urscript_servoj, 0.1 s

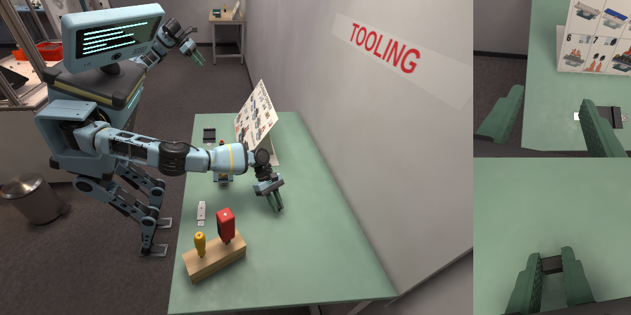R joints 109 22 -105 43 -126 71 92, 740 -394 885, 36 -58 -73, -84 -54 2, 20. L joints 111 80 -44 131 -90 92 42, 427 350 1186, 64 -10 -76, -15 -99 0, 58. Torso joints 422. Base. Camera 544 -894 1590, 5 75 -66, 100 -5 1
servoj([1.9107, 0.3855, -1.8404, 0.7575, -2.1968, 1.2400, 1.6003]) # right
rq_move(208) # right
servoj([1.9388, 1.3919, -0.7618, 2.2805, -1.5723, 1.6124, 0.7280]) # left
rq_move(121) # left
set_torso([0.422])
set_base([0.000, 0.000, 0.0000])

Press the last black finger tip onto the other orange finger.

servoj([1.9677, 0.4666, -1.8395, 0.9238, -2.2056, 1.2564, 1.5794]) # right
rq_move(253) # right
servoj([1.9394, 1.3905, -0.7620, 2.2810, -1.5729, 1.6136, 0.7292]) # left
